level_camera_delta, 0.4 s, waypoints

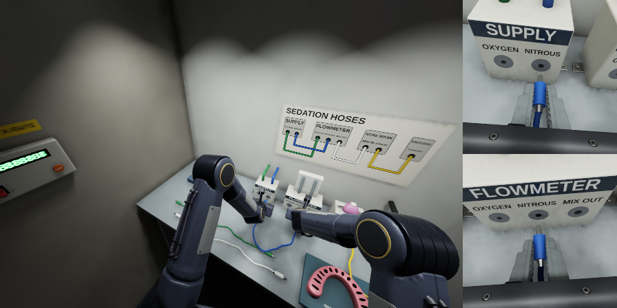R 328 659 477, 34 72 61, 88 -1 -48, 14. L 180 659 558, 41 55 73, 88 -1 -48, 14. Base. Camera 716, 0 53 85, 100 0 0

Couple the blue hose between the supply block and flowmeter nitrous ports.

R500502500500500500486 L500501500500500500486 B500500500
